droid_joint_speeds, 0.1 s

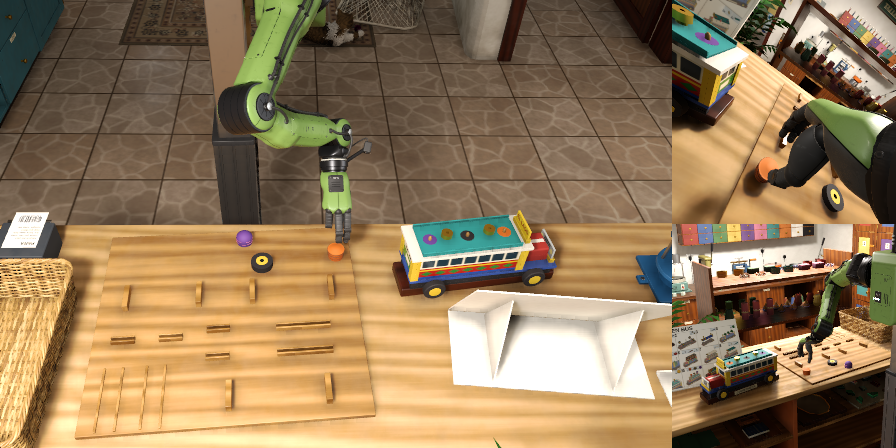R joints -60 62 129 -91 142, 145 -458 104, 2 -12 -99, -3 -99 11, 53, tips 15 13 124, 24 81 125, 6 80 125, -10 40 66. Torso joints 867. Base. Camera 1 -1477 1172, 9 69 -72, 100 -8 4

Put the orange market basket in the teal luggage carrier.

[0.00, -0.15, -0.23, 0.34, -0.08, 0.45, 0.000, 0.000, 0.000, 0.000, 0.000, 0.000, 0.000, 0.000, 0.000, 0.000, 0.000, 0.000, 0.000, 0.000, 0.000, 0.00]
